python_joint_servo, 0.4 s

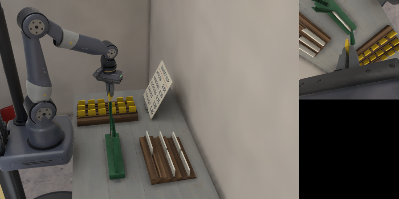R joints -21 10 106 0 63 -42, 364 117 294, 1 1 -100, -89 46 0, 5. Torso joints 533. Base. Camera 295 -1202 1135, 16 82 -55, 98 -18 2
arm.servo_j([-0.364, 0.176, 1.849, 0.006, 1.108, -0.736])
arm.gripper.move(0.005)
torso.move(0.533)
base.move(0.000, 0.000, 0.000)

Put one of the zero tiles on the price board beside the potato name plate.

arm.servo_j([-0.032, 0.113, 1.917, -0.001, 1.106, -1.420])
arm.gripper.move(0.000)
